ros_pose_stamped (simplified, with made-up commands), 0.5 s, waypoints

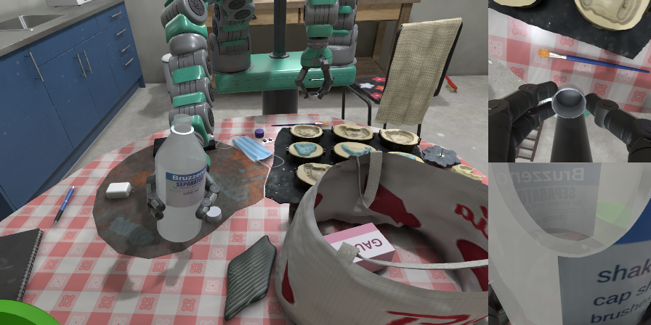R 945 -308 149, 98 -3 -18, 2 -97 24, 50, tips 0 -36 144, 12 30 145, -12 32 146. L 408 46 101, 0 0 -100, 4 -100 0, 26, tips 0 23 145, 12 -20 146, -12 -20 147. Camera 1321 -197 515, -81 1 -59, 5 100 -5
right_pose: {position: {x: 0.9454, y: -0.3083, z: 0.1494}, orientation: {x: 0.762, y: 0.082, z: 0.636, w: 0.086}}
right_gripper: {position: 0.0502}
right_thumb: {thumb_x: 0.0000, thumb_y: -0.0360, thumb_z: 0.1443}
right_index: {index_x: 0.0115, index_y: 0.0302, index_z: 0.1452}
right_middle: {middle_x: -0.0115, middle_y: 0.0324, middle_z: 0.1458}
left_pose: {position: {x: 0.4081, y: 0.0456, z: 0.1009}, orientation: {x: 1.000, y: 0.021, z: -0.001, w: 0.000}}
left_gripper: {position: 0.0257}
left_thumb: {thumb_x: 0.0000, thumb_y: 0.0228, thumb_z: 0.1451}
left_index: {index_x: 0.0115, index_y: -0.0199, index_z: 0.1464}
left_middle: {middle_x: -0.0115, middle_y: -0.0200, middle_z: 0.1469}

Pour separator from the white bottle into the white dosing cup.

right_pose: {position: {x: 0.8681, y: -0.2471, z: 0.1718}, orientation: {x: 0.759, y: 0.200, z: 0.586, w: 0.201}}
right_gripper: {position: 0.0351}
right_thumb: {thumb_x: 0.0000, thumb_y: -0.0196, thumb_z: 0.1408}
right_index: {index_x: 0.0115, index_y: 0.0170, index_z: 0.1430}
right_middle: {middle_x: -0.0115, middle_y: 0.0187, middle_z: 0.1434}
left_pose: {position: {x: 0.4723, y: 0.0609, z: 0.1436}, orientation: {x: 0.997, y: 0.082, z: -0.002, w: 0.001}}
left_gripper: {position: 0.0112}
left_thumb: {thumb_x: 0.0000, thumb_y: 0.0178, thumb_z: 0.1435}
left_index: {index_x: 0.0115, index_y: -0.0159, index_z: 0.1450}
left_middle: {middle_x: -0.0115, middle_y: -0.0161, middle_z: 0.1450}
